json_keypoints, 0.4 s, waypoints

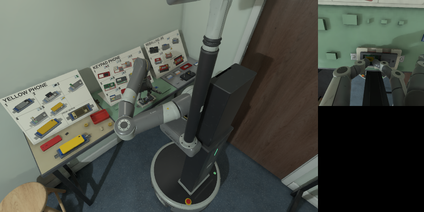R 415 82 38, 0 0 -100, 4 -100 0, 6, tips 0 -16 176, 30 125 157, 0 14 178, -30 124 157. Base. Camera -309 568 859, 53 -46 -72, -65 -76 0
{"arm": {"points": [414.4, 81.8, 158.5, 414.1, 94.9, 38.5, 415.0, 68.8, 38.5], "thumb": [0.0, -15.7, 175.8], "index": [30.3, 125.0, 156.7], "middle": [0.0, 13.7, 177.9], "ring": [-30.3, 124.2, 157.5]}, "base": [0.0, 0.0, 0.000]}

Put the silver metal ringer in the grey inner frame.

{"arm": {"points": [413.3, 89.2, 200.2, 417.5, 103.7, 80.4, 414.1, 77.2, 80.1], "thumb": [0.0, -15.8, 176.1], "index": [30.3, 124.9, 156.8], "middle": [0.0, 13.4, 178.2], "ring": [-30.3, 124.7, 157.3]}}
